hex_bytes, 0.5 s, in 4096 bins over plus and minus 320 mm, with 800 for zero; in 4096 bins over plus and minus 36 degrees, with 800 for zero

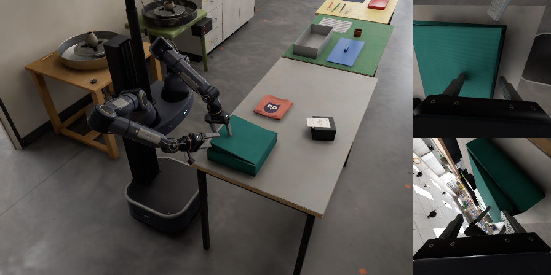R -13 1066 1236, 84 29 46, -43 87 25, 85. L 37 1118 1348, 24 96 -13, -84 28 47, 76. Base. Camera 1221, -2 65 76, 100 4 0

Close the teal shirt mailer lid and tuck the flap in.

7FE8017FE80080080039B7FF8198127027F87EA4F2800800800
